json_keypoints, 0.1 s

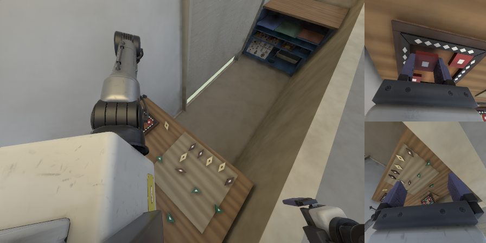R 480 -80 1244, 0 0 -100, 0 -100 0, 94. L -70 601 876, 0 0 -100, 63 -78 0, 43. Base. Camera 170 63 1668, 8 46 -88, 99 -16 0
{"right": {"points": [479.6, -80.4, 1364.4, 479.6, -23.4, 1244.4, 479.6, -137.4, 1244.4]}, "left": {"points": [-70.8, 601.1, 996.3, -50.7, 576.2, 876.4, -90.2, 625.5, 876.2]}, "base": [0.0, 0.0, 0.000]}

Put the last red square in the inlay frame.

{"right": {"points": [479.6, -80.4, 1364.4, 479.7, -23.4, 1244.4, 479.7, -137.4, 1244.4]}, "left": {"points": [-78.7, 611.0, 991.2, -62.0, 589.8, 871.3, -94.5, 631.9, 871.2]}, "base": [0.0, -0.3, 0.000]}
